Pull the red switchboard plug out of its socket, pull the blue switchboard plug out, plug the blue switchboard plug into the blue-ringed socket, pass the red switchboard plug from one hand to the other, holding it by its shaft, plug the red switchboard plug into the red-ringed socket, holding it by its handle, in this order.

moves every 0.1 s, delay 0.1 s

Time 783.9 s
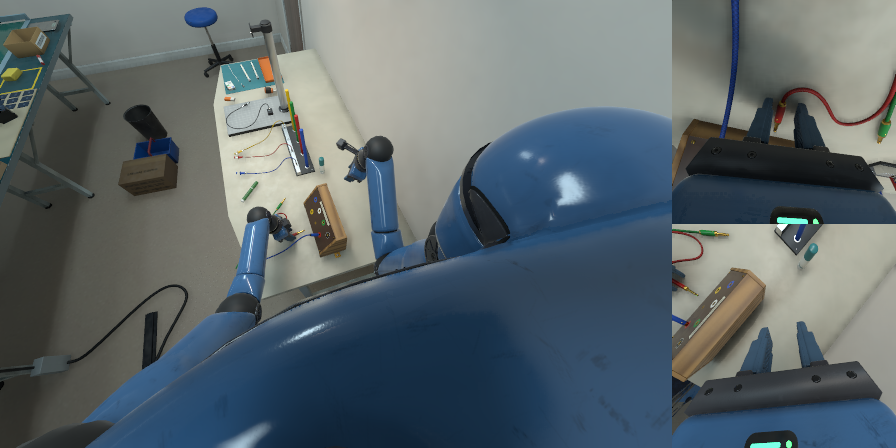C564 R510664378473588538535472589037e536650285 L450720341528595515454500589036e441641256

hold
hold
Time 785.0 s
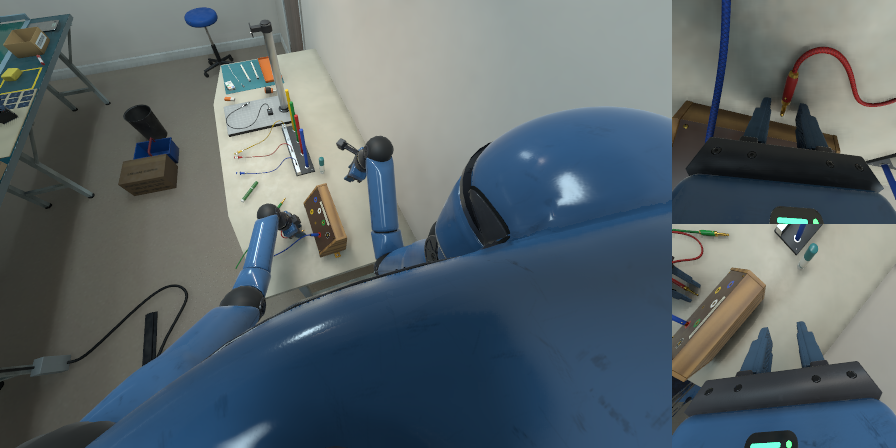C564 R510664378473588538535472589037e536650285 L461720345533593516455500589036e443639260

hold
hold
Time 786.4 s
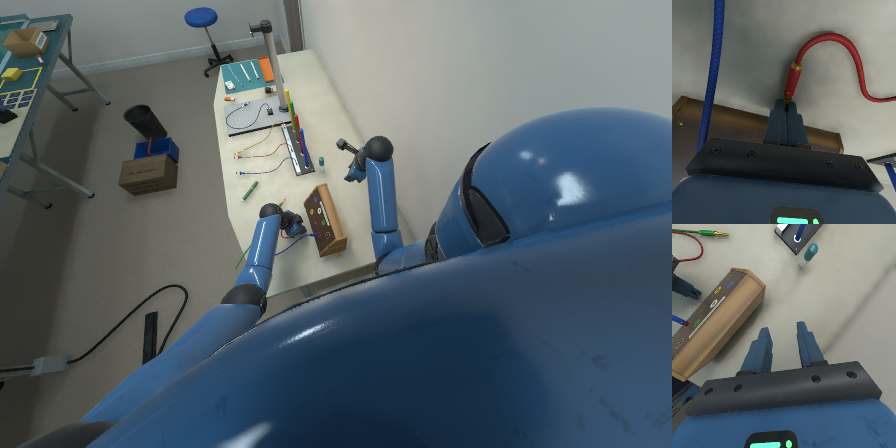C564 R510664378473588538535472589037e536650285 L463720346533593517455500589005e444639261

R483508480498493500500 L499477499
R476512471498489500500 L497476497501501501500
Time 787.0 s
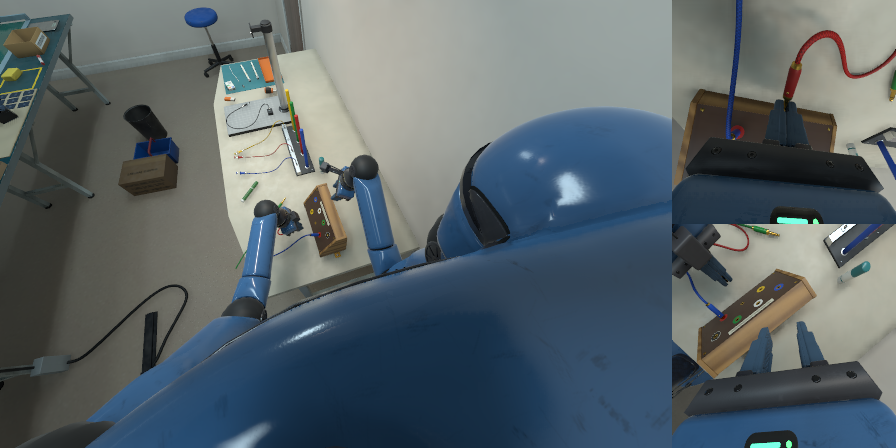C564 R495673360466590527514476596037e536651275 L460709344529593521460491591005e444643254

R475524464497486500500 L490498493510510509500
R477525463496487500500 L488499492510509509500
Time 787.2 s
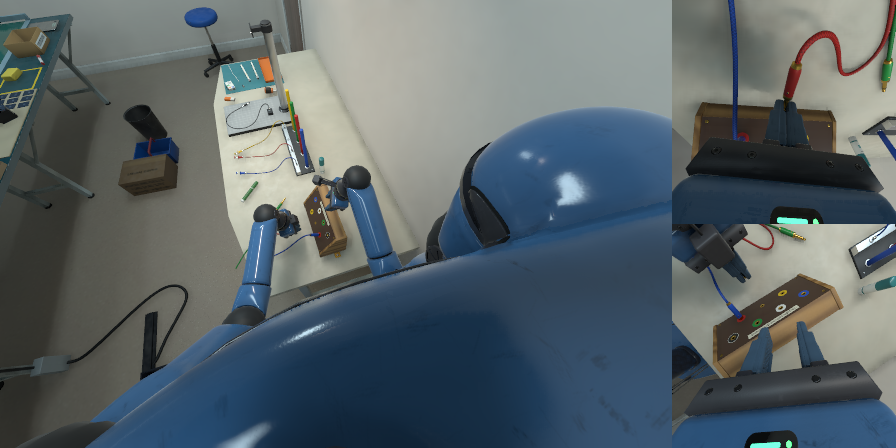C564 R489678351464591521504478598037e537652270 L458709343524593527468482593005e444645249

R478526463497487500500 L488499492511509509500
R480527466498487500500 L488499492511509509500
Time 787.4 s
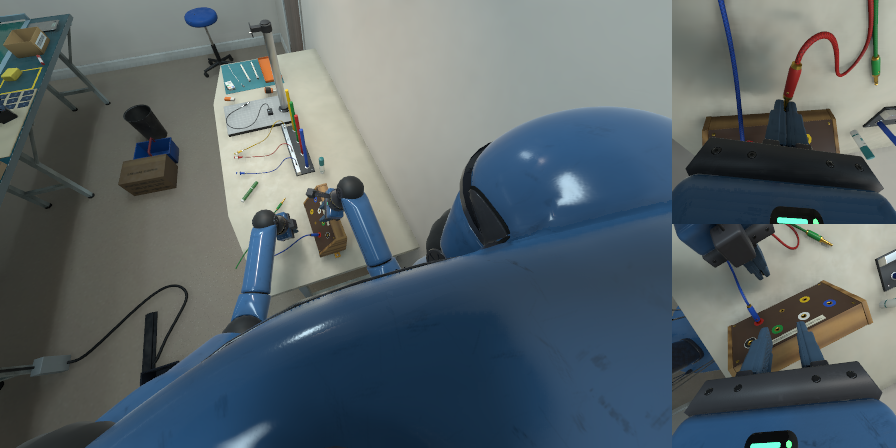C564 R484684343463591515494481598037e539652266 L455708341520593532476472593005e444647244

R482527470498489500500 L488499493511509509500
R485526482498493500500 L489499493511509509500
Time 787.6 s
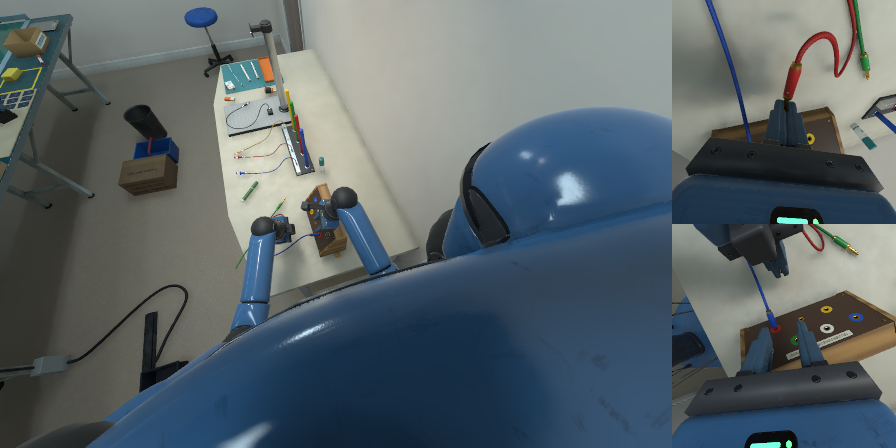C564 R480690336462592511484482597037e541651262 L452708339516591539485463592005e444648238

R488525494 L489499492510509509500
R491520499 L489499493510508509500
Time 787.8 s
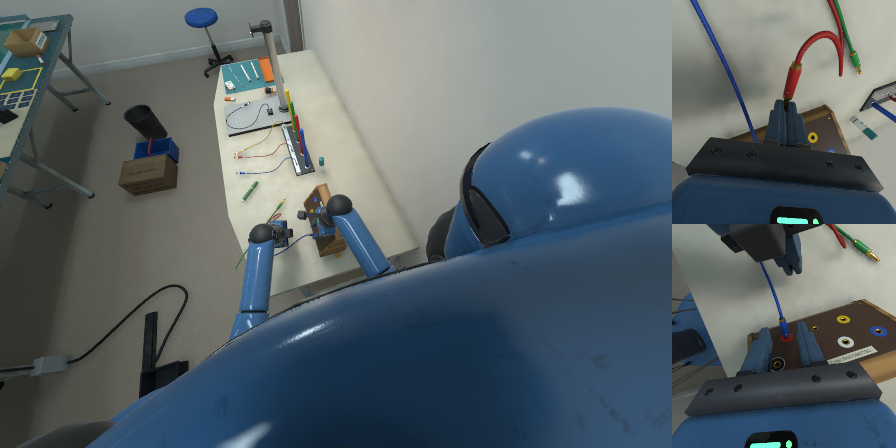C564 R477696333462592508480484597037e542651261 L450708338513588545495455589005e444650233

R493515501 L490499494509507508500
R495512501 L493499495507506506500
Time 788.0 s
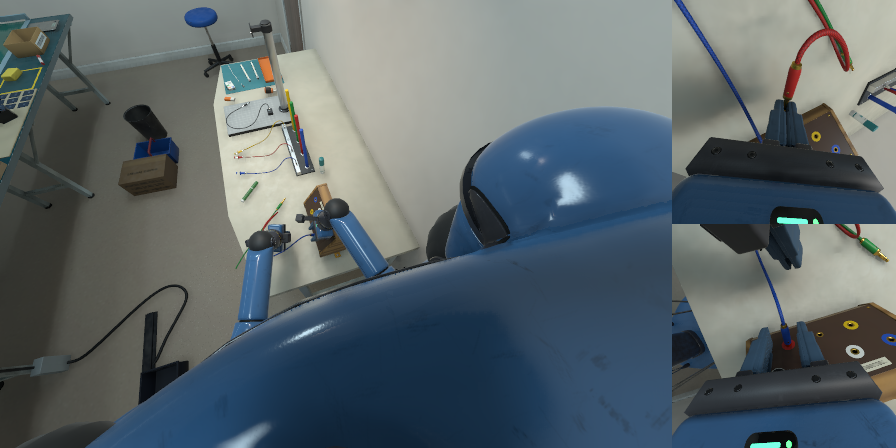C564 R475700333461592508480484597037e542651262 L447708336510585551503448586005e444651227

R496511501 L495499496505504504500
R497507500 L497500498503502502500
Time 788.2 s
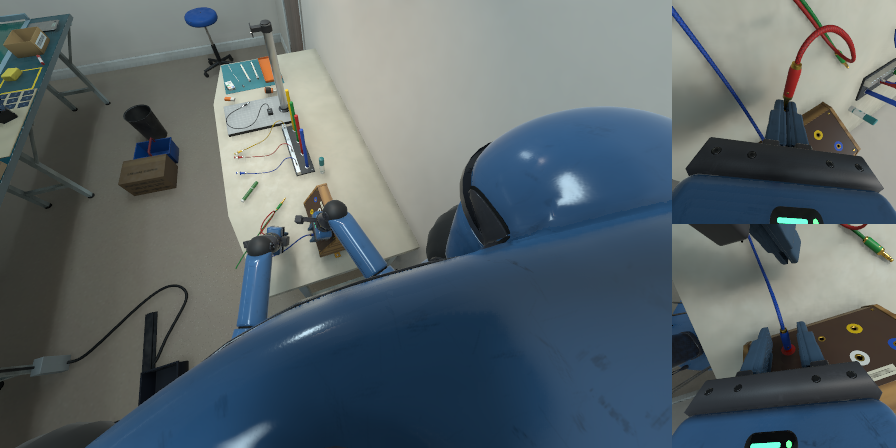C564 R474703333461592508480484597037e542651262 L446707335509583555509445583005e444651224

R499502500 L499500500501501501500
hold
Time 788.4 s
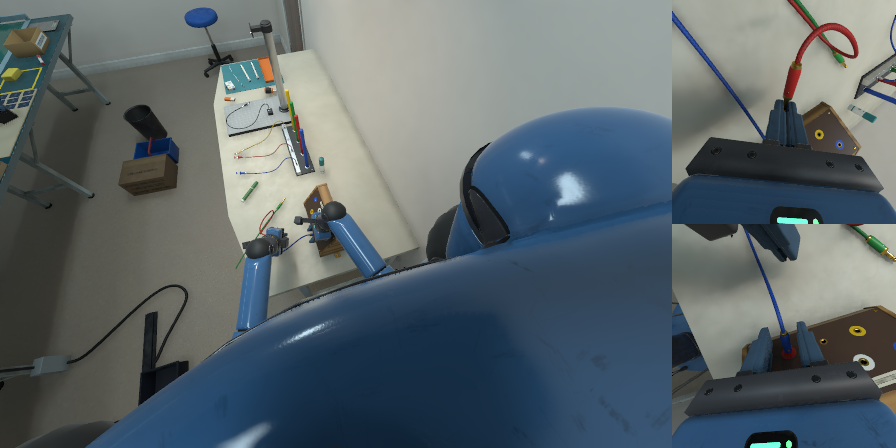C564 R473704333461592508480484597037e541651263 L445708335508582556511443582005e444651222

L501500500
hold
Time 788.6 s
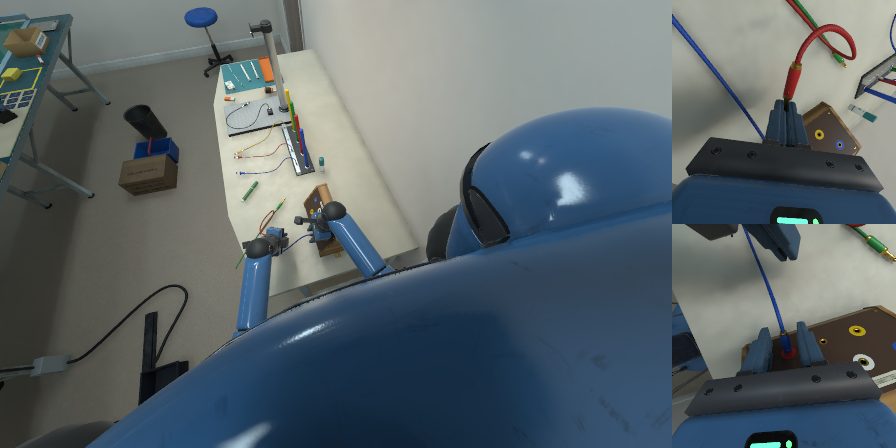C564 R473704333461592508480484597037e541651263 L445708335508583556511444582005e444651222

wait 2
R500500500500500500464
hold
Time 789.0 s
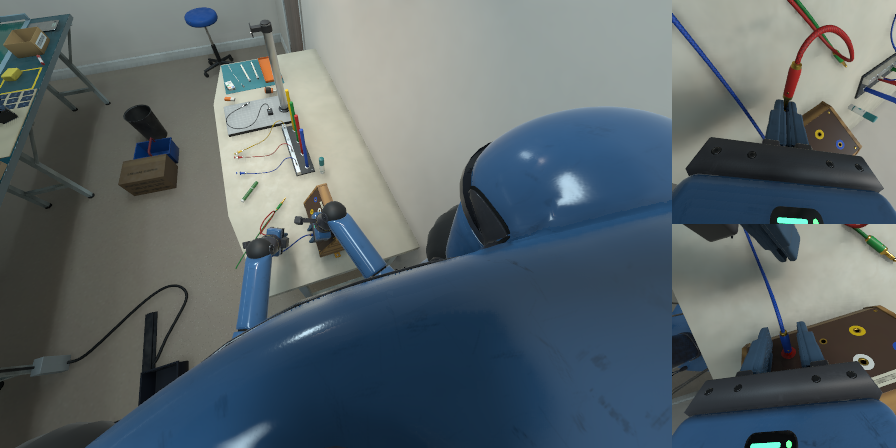C564 R473704333461592508480484597037e541651263 L446708335508583556511444582005e444651222

hold
hold
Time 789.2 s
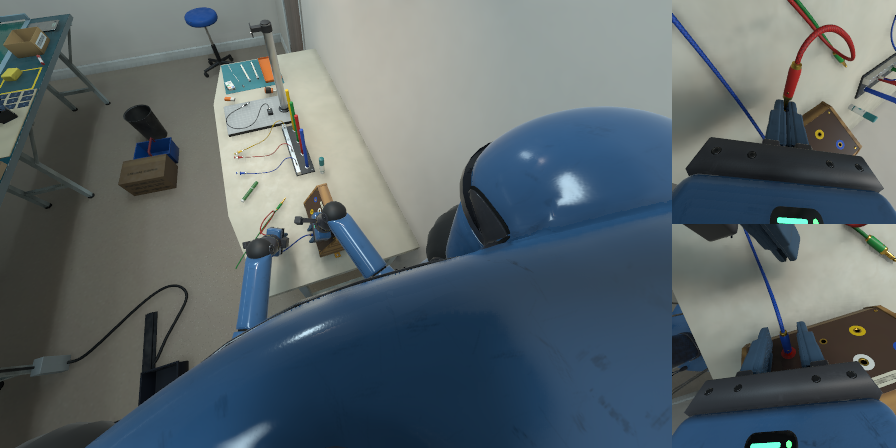C564 R473704333461592508480484597029e541651263 L446708335508583556511444582005e444651222

hold
hold
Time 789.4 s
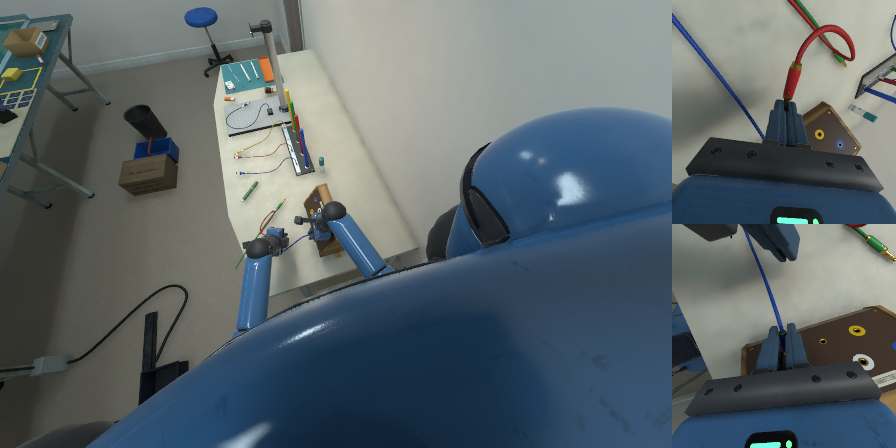C564 R473704333461592508480484597011e541651263 L446708335508583556511444582005e444651222

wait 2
R498498499
R496496498
R494495497
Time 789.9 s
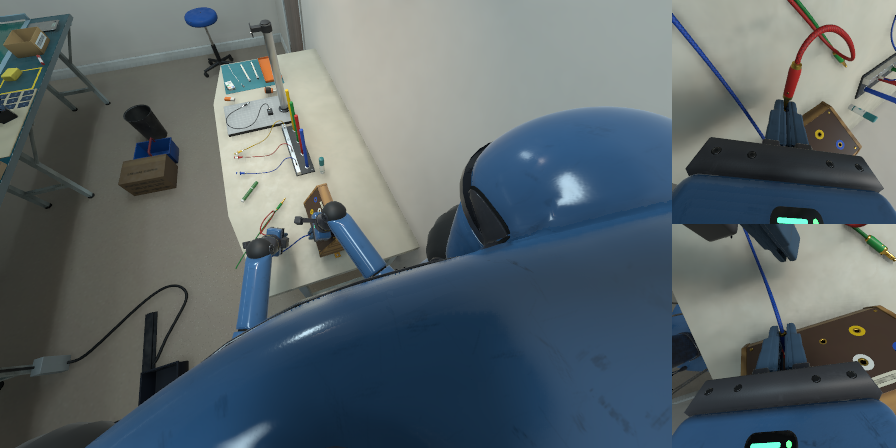C564 R473704333462592508480484597011e541651263 L445708335508583556511444582005e444651222

R492493497
R490491496
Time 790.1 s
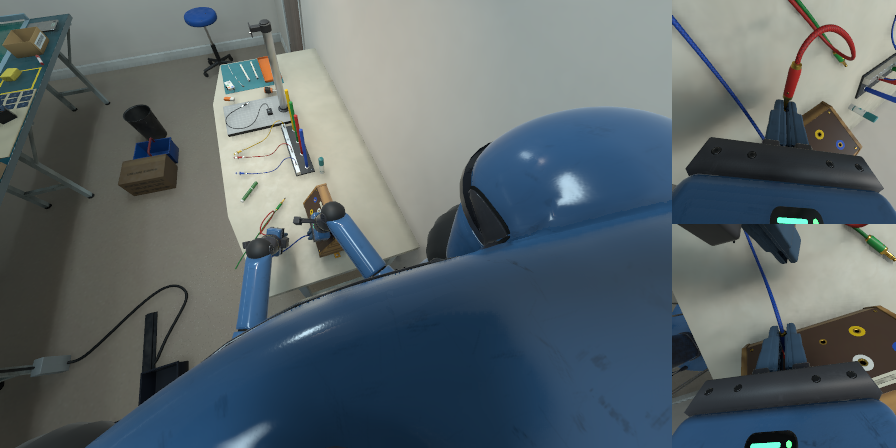C564 R472704332462592508480484597011e541651262 L445708334508583556511444582005e443651222

R488489495 L499499498
R482486494
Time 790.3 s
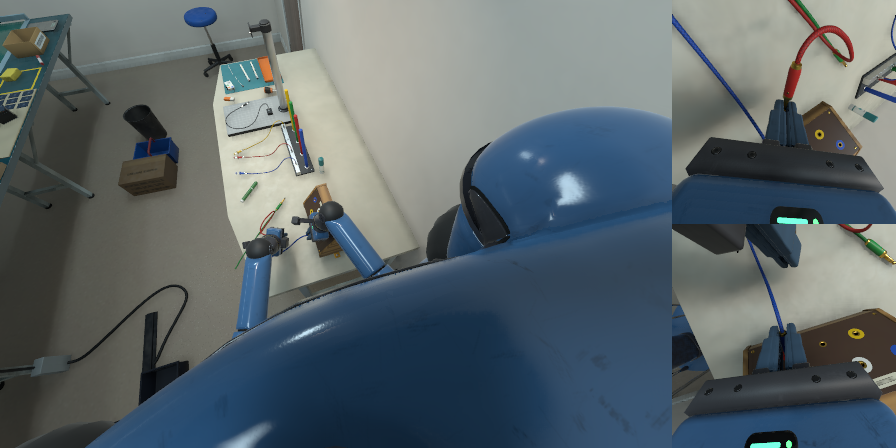C564 R471703332462592508480484597011e541651263 L445708334508583556511444582005e443651222

R479483497
R483484512
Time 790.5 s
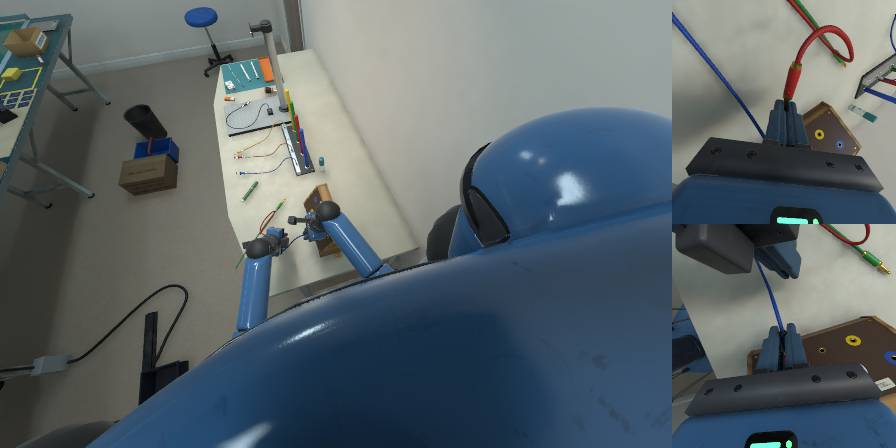C564 R467700331461592508480484597011e540652265 L445708335508583556511444582005e444651222

R488485529 L500500501
R491486541
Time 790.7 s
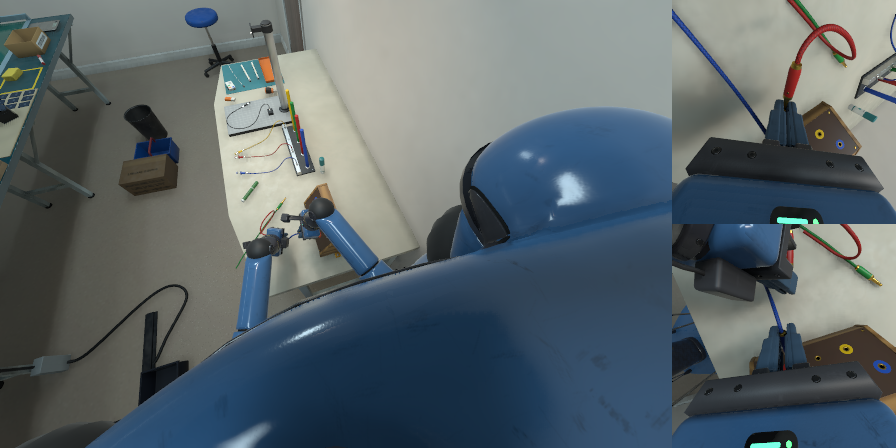C564 R463696334461592508480483597011e538652269 L446707335508582556511443582005e444651223

R493487546500500499500
R494487547
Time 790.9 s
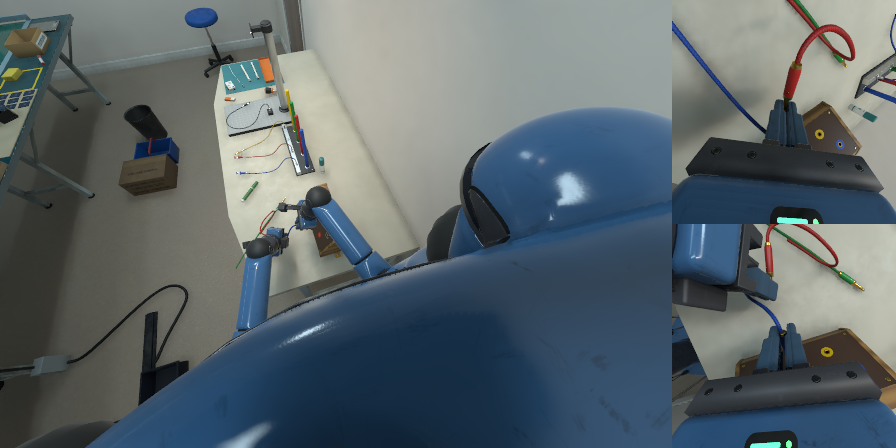C564 R461693342461592507480484597011e532651275 L445708335508583556511444582005e444651223

R494487545501500499500 L500499499
R496489536
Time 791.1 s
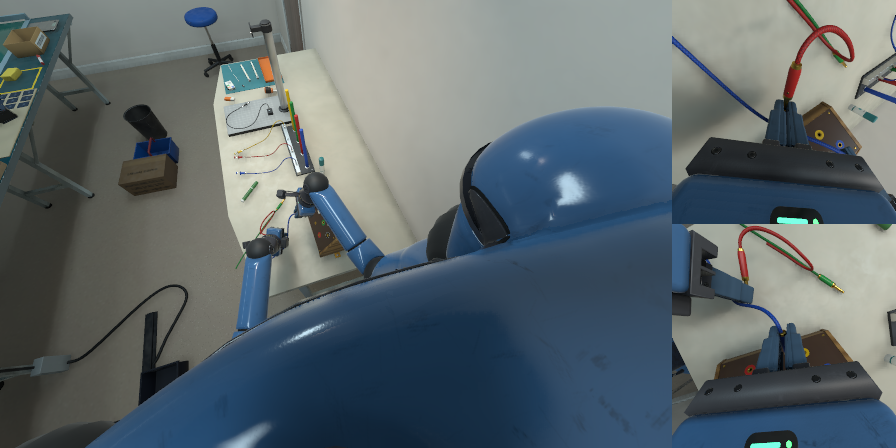C564 R460690352462592507480484597011e527649283 L445708335508583556511444582005e444651222

R499493527500500499500
R504499516
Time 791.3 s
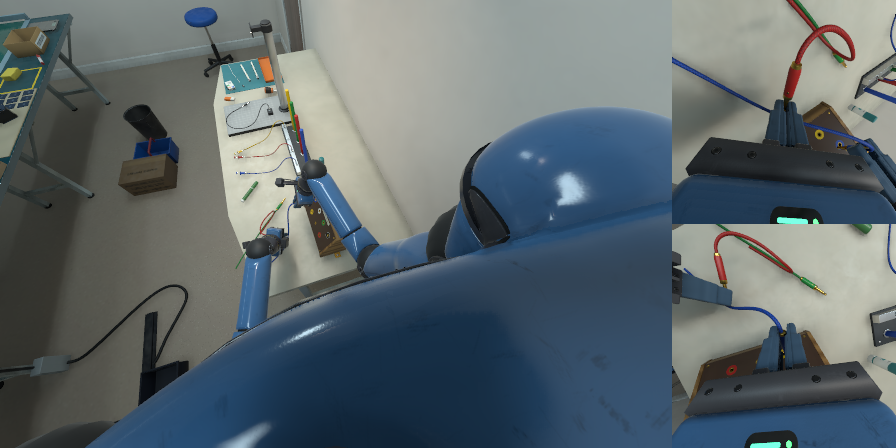C564 R459688361462592508480484597011e524647290 L446708335508583556511444582005e444651222

R508504508
R506504503
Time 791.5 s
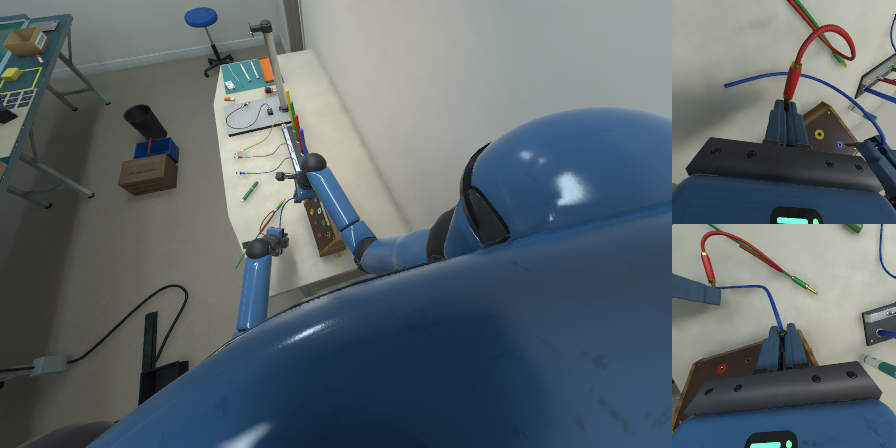C564 R459688365463593507480485597011e522646294 L446708335508583556511444582005e444651222

R502501500
hold
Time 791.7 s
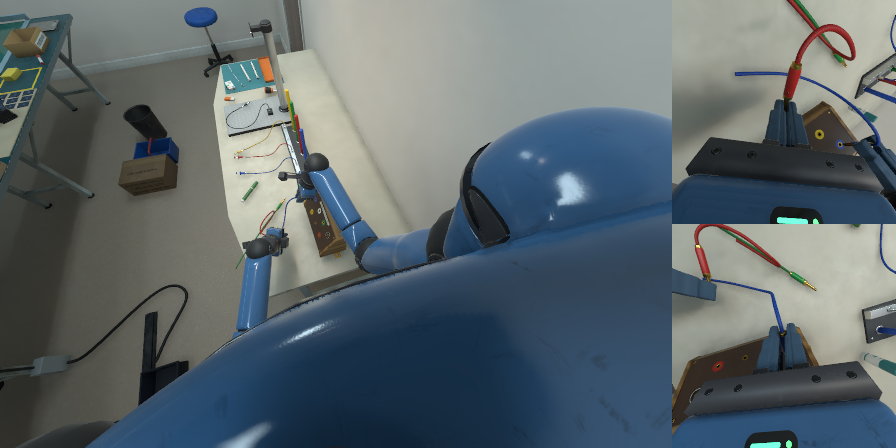C564 R461689366463593507480484597011e523646294 L445707335508583556511444582005e444651222

hold
hold
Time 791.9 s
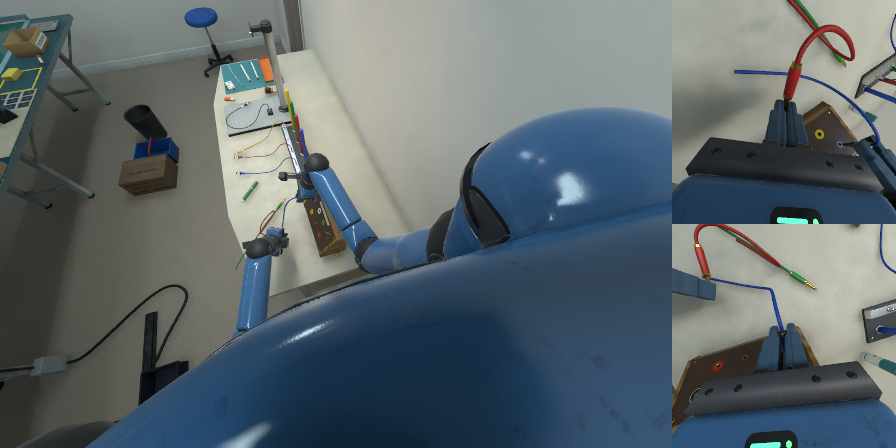C564 R461689366463593507480484597011e523646294 L445707335508583556511444582005e444651222

hold
R501500500501500500504
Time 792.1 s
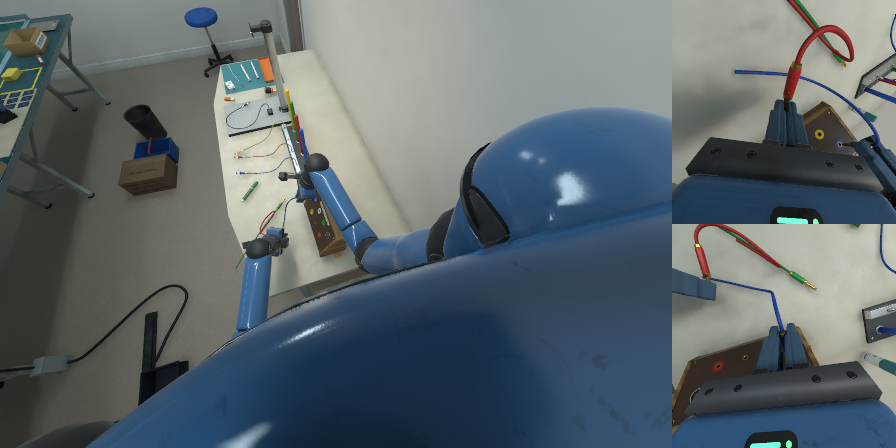C564 R461689366463593507480484597011e523646294 L445707335508583556511444582005e444651222

R502501500
R504503500
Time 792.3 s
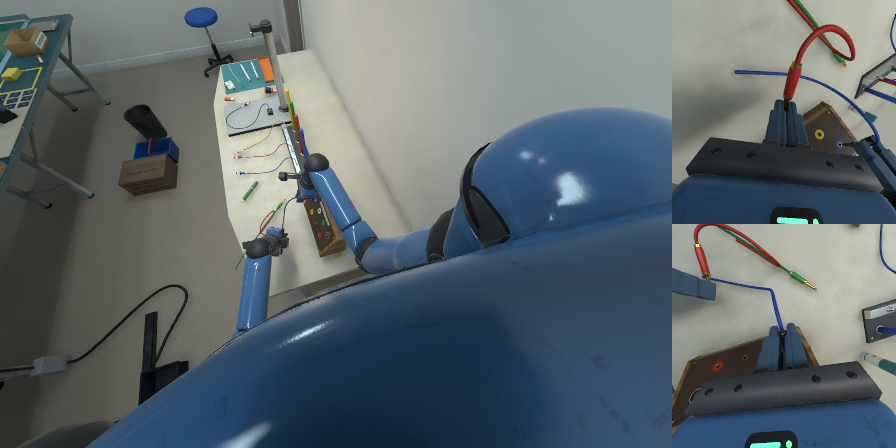C564 R461689366463593508480484597011e523646293 L445708335508583556511444582005e444651222

R505503501
R504503502
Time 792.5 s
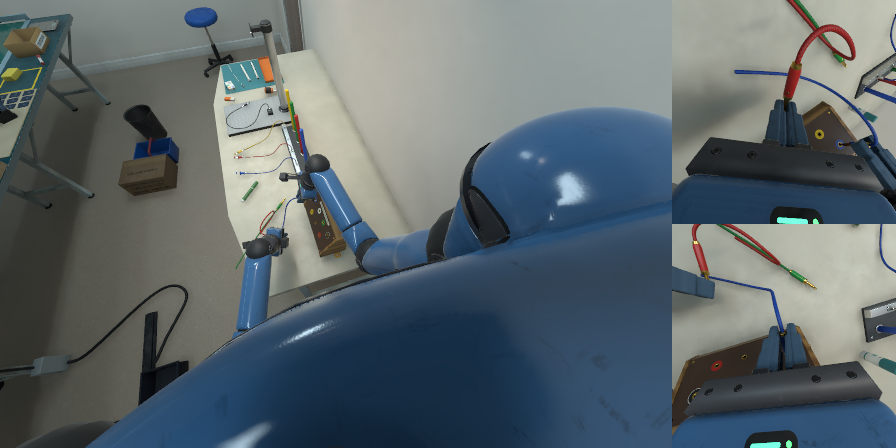C564 R462690366463593508480483597011e523646293 L445707335508583556511444582005e444651222

R504503502
R505503502
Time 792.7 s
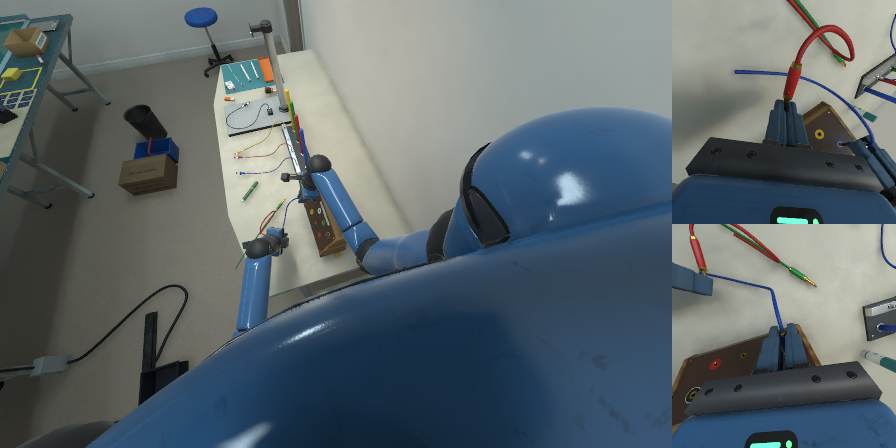C564 R463690367463593508480483597011e524647293 L445707335508583556511444582005e444651222

R505503501
R504503501
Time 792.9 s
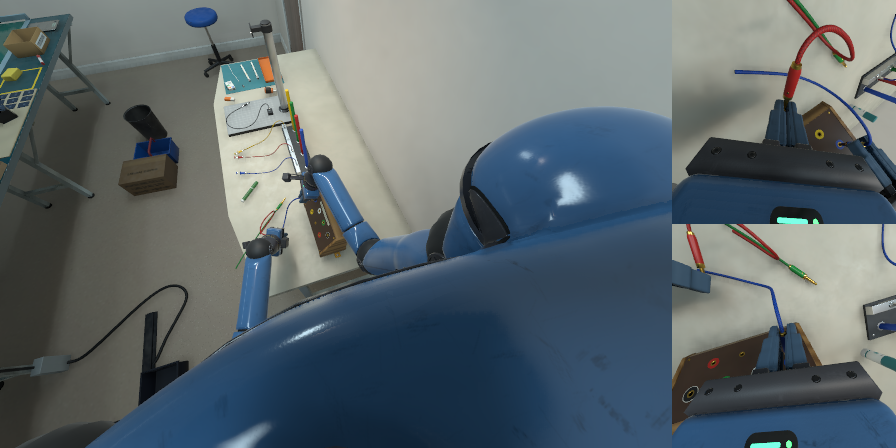C564 R464691367463593508480483597011e524647293 L445707335508583556511444582005e444651222

R504503501
R505503501
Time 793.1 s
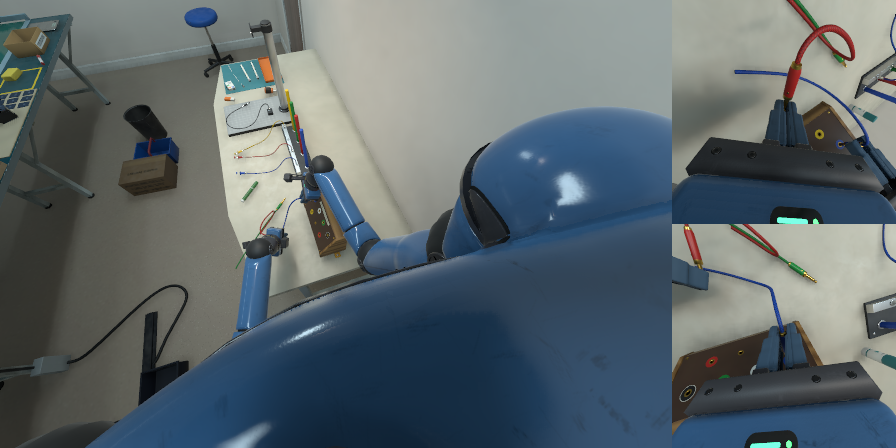C564 R465692367463592508480483596011e524647293 L445707335508583556511444582005e444651222

R506505502
R507506502
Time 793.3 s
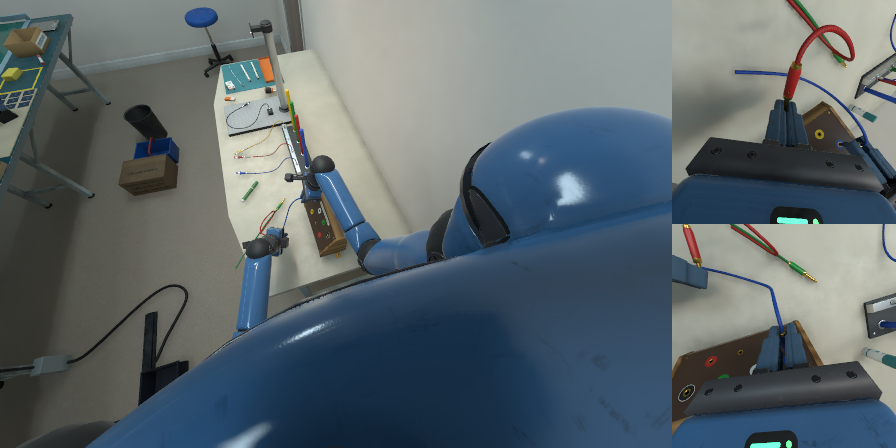C564 R465692368463592508480483596011e525647293 L446707335508583556511444582005e444651223

R508506503
R508507503
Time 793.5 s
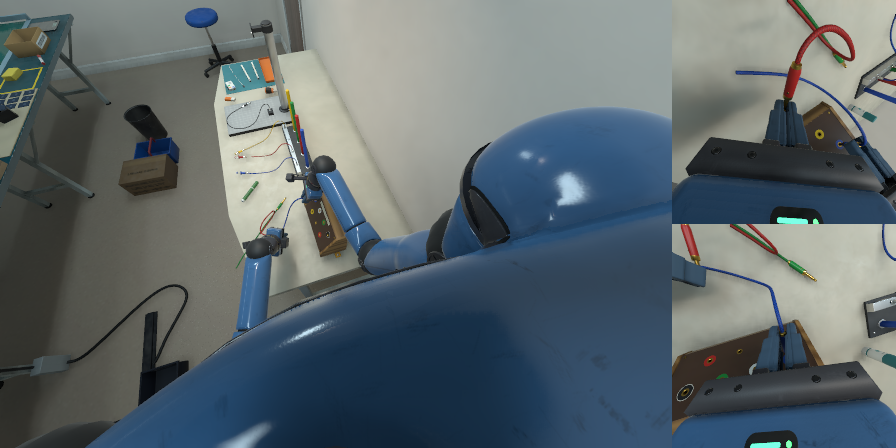C564 R466692368462592509480483596011e525647293 L446707335508582556511443582005e444651223

R508507502
R509508502
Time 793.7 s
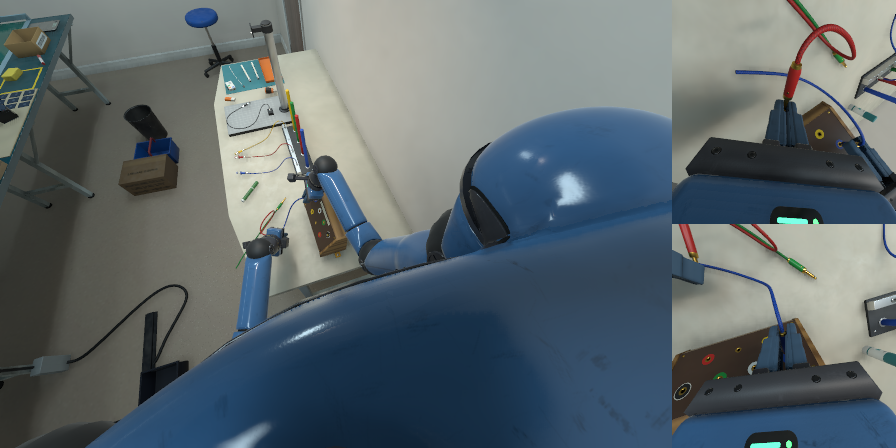C564 R467693368462592508480483597011e526647293 L446707335508582556511443582005e444651223

R510508503
R510509503
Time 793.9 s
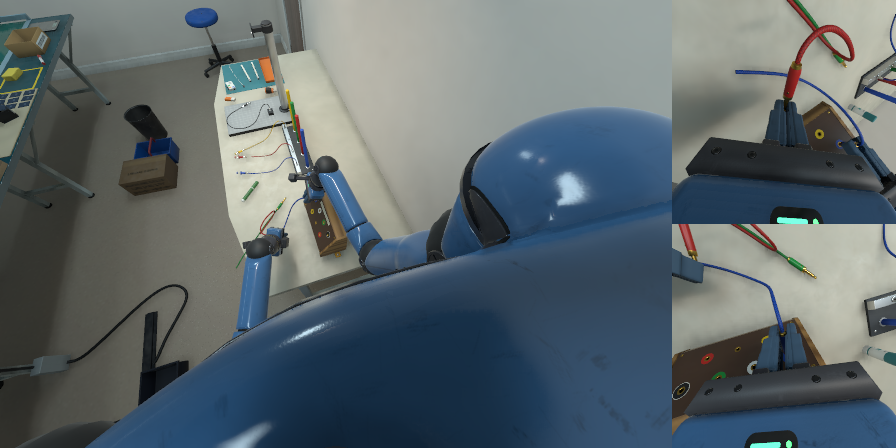C564 R468693369462592508480483596011e526647293 L446707335508582556511443582005e445651223

R510509503
R509508503
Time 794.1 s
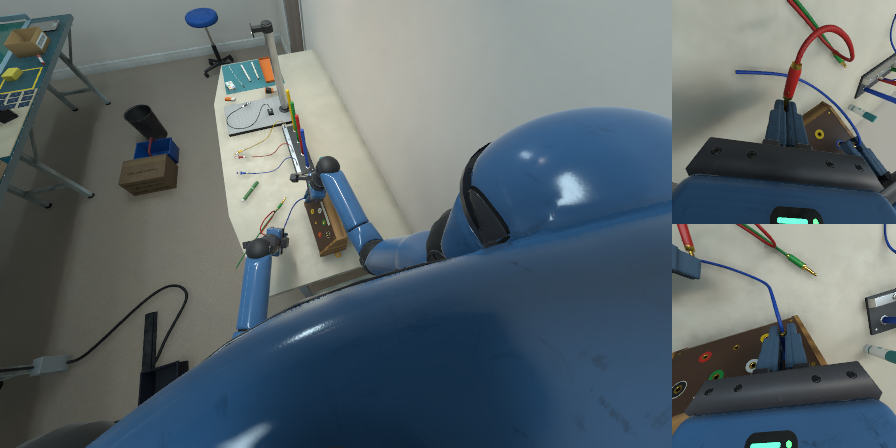C564 R469694369462592508480483596011e527647293 L446707335508582556511443582005e445651223

R508507502
hold
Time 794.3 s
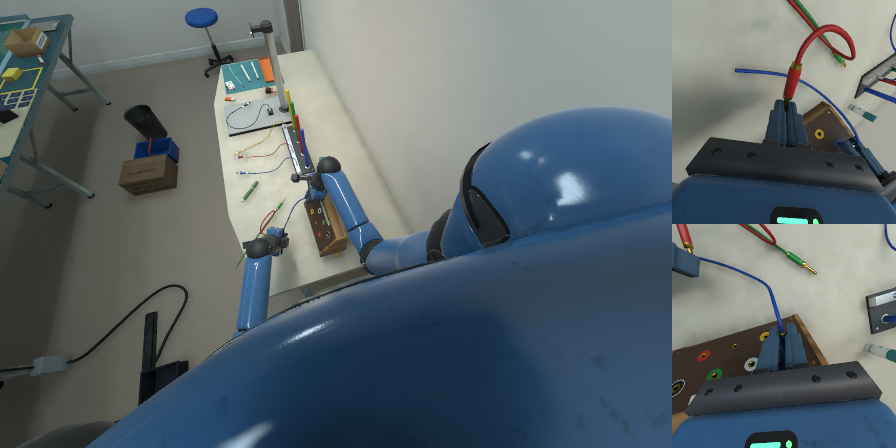C564 R469694369461592508480483596011e527647293 L446707335508582556511443582005e444651223

hold
hold
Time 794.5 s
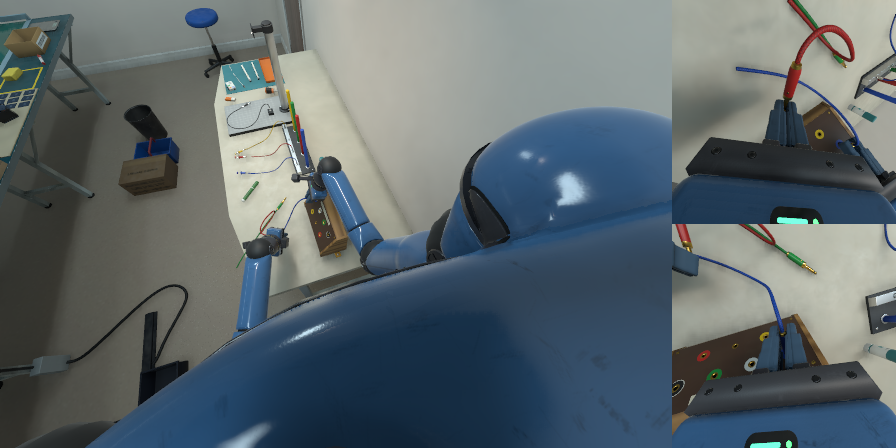C564 R470694370461592508480483596011e527647293 L446707335508582556511443582005e445651223

R502503500
R498500499
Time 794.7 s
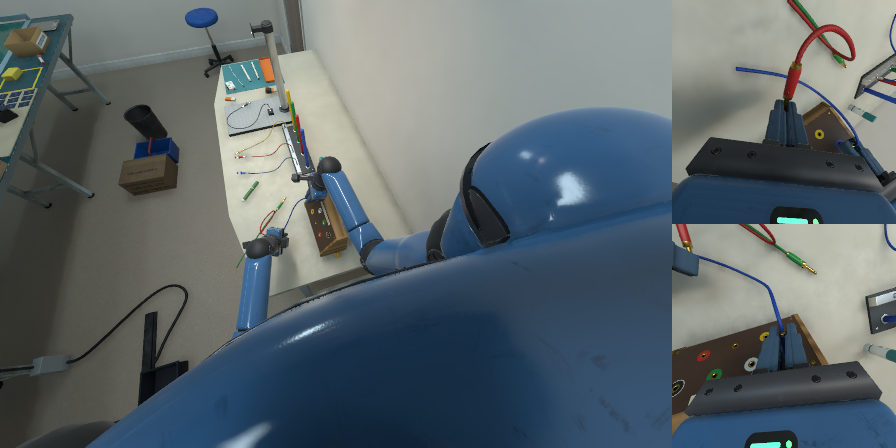C564 R470694370461592508480483596011e527647293 L446707335508582556511443582005e445651223

R498499499
hold
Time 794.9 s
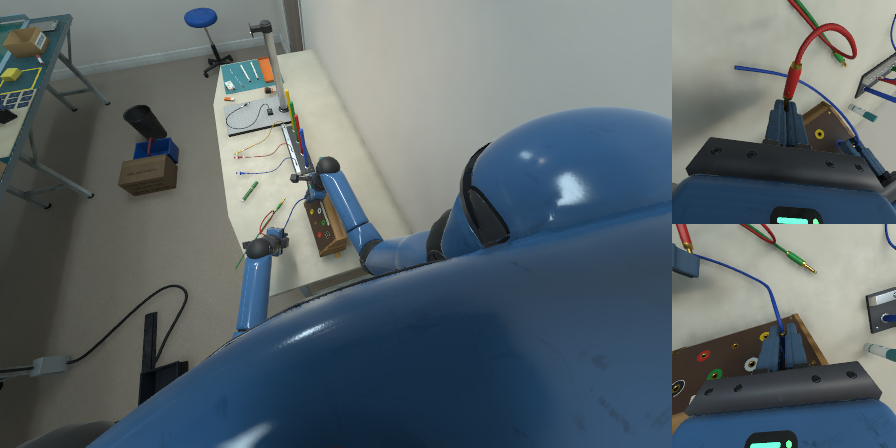C564 R469694369462592508480483596011e526647292 L446707335508583556511444582005e444651222

R498499499
hold
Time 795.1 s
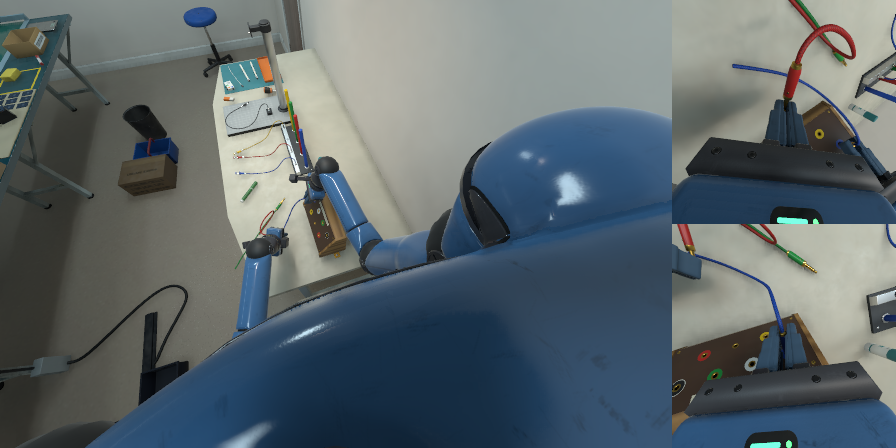C564 R468694368462592508480484597011e525647292 L445707334508583556511444582005e444651222

R497499499500500499500
R500500500500500500500
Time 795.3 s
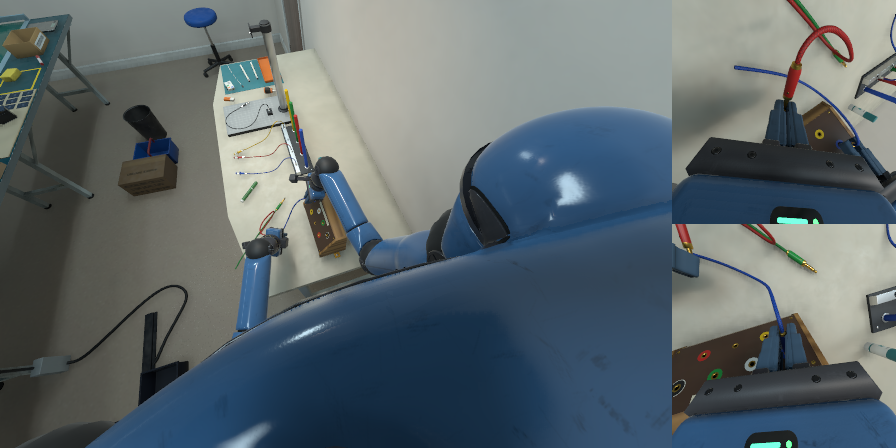C564 R468694369463592508480483597011e526647292 L445707334508583556511444582005e444651222

L500500500
hold
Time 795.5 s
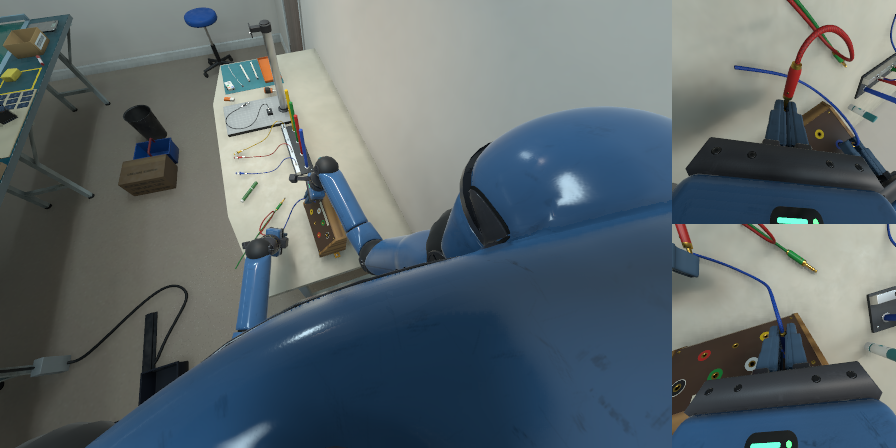C564 R468694368463593508480484597011e525647292 L445707334508583556511444582005e444651222

L501500501
hold
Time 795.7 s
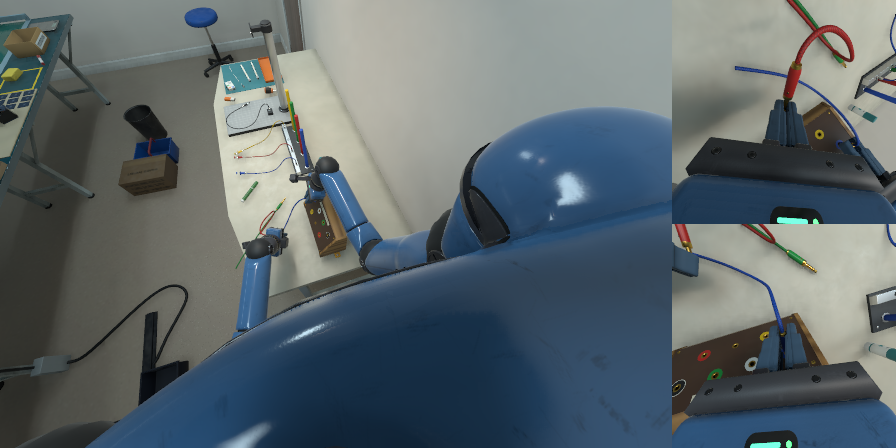C564 R469694369463593508480483597011e526647293 L445707335508583556511444582005e444651222

hold
hold
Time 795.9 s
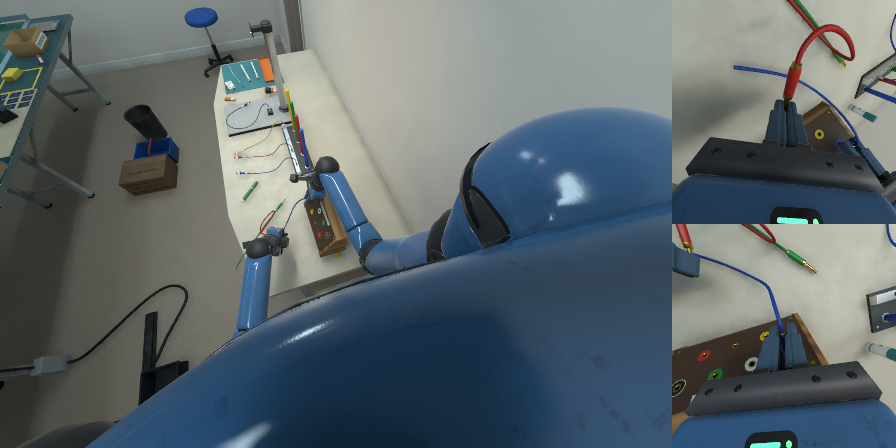C564 R469694369463593508480484597011e526647292 L446707335508583556511444582005e444651222

hold
R500500500500500500519
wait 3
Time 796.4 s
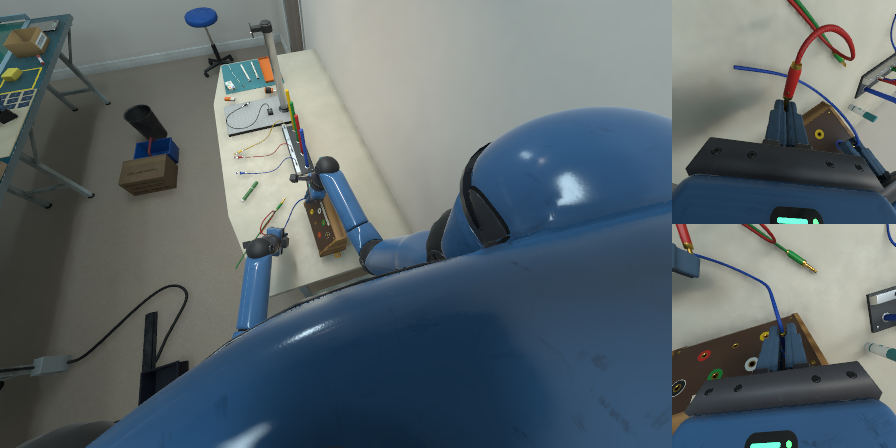C564 R469694369463593508480484597011e526647293 L446708335508583556511444582005e444651223

hold
hold
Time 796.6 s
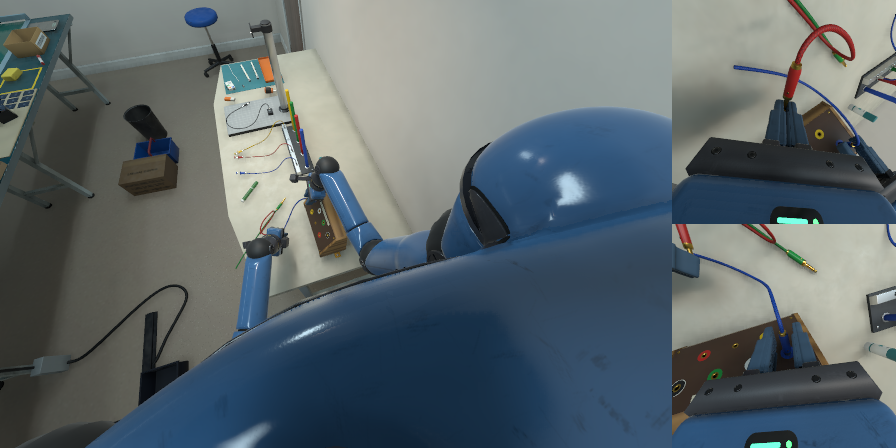C564 R469694369463593508480484597030e526647292 L446708335508583556511444582005e444651222

hold
hold
L503498498503502501500
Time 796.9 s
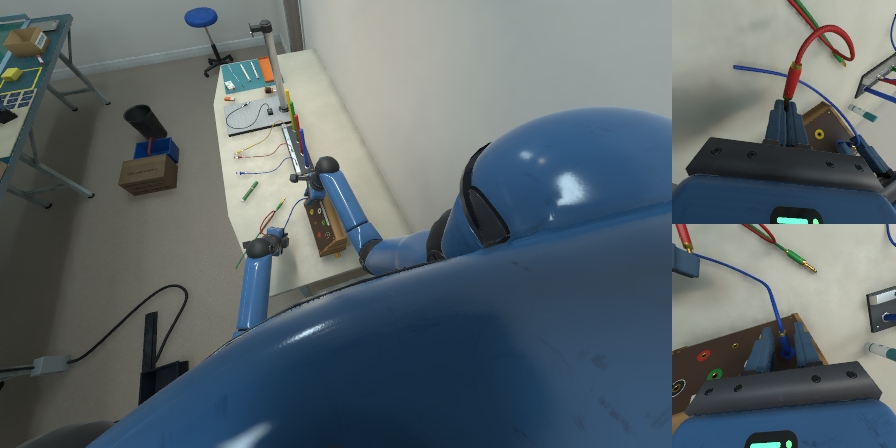C564 R469694369463593508480484597030e526647292 L446708335508583556511444582005e444651222

R500498499 L507496496507505503500
R503489498 L510494495510508504500
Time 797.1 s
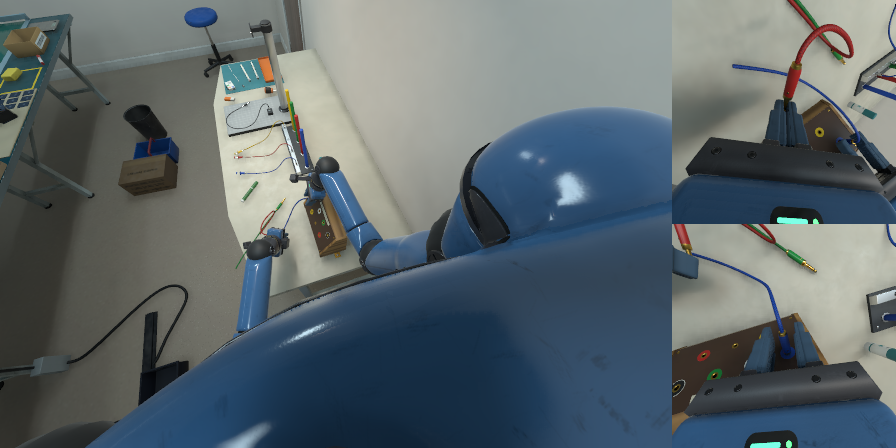C564 R469694369463593508480484597030e526647292 L447707334509581558514441580005e444651221

R505480496 L512493495511510505500
R505476494499501500500 L513492496512510506500
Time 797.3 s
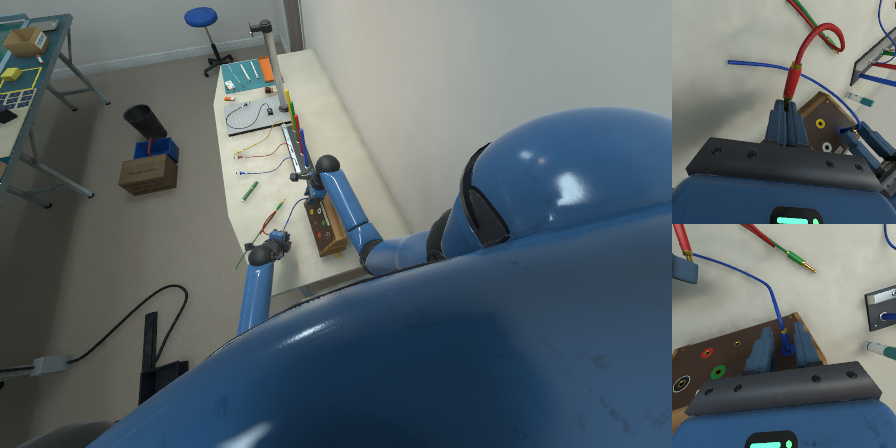C564 R470691368463593508480483597030e526647292 L449706333510576564521436574005e444652217

R504477491498502500500 L514492498512510506500
R497481482494505501500 L514492500512510507500
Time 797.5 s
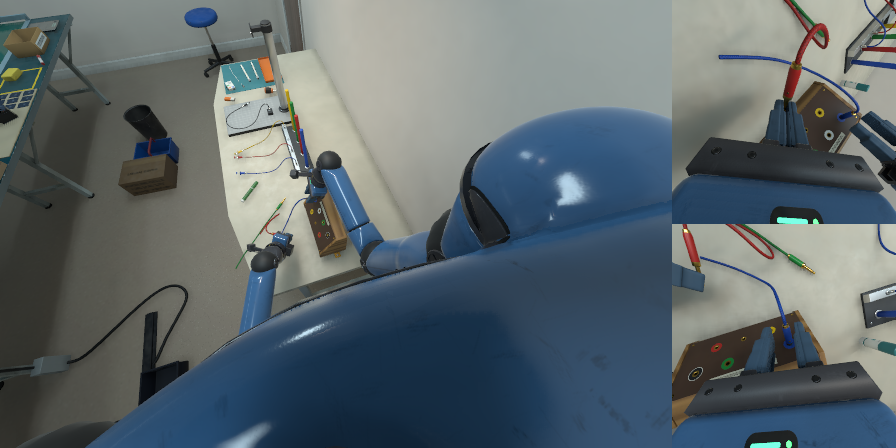C564 R471686367463593508481484597030e526647292 L452704333512571570530431565005e444652213

R489484472490507502500 L514492501511510507500
R484487466488508502500 L514491502511510507500
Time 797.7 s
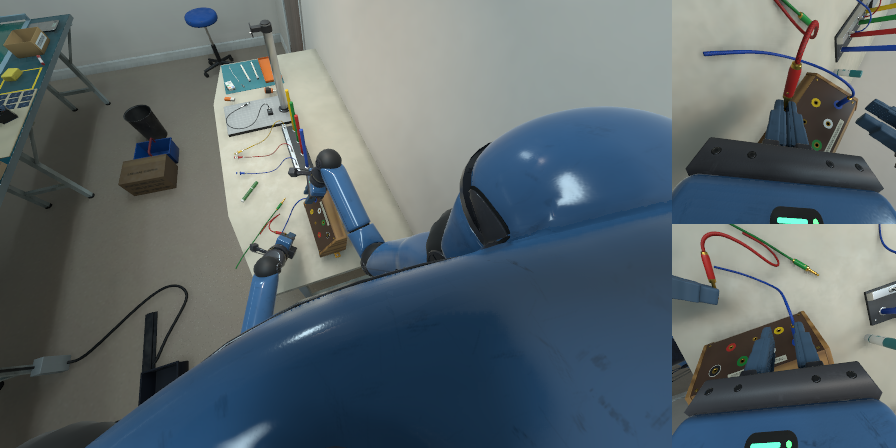C564 R469682362462593504486490598030e527648291 L455702333513565575539427556005e444652210

R482489464487509502500 L514491503511511508500
R482492465488508502500 L514492505510511508500
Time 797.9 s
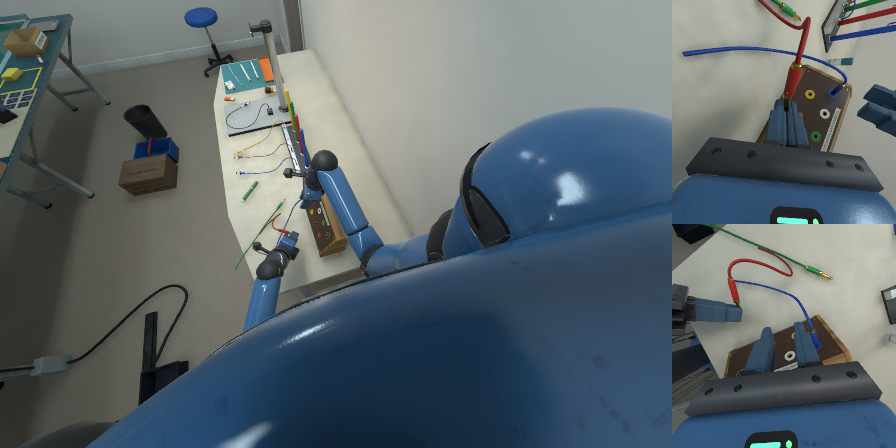C564 R466679354461592498493499600030e526648289 L458700333516559579547425547005e444651209

R483494468489507501500 L513492507508509508500
R486497475491506501500 L511493507506507506500
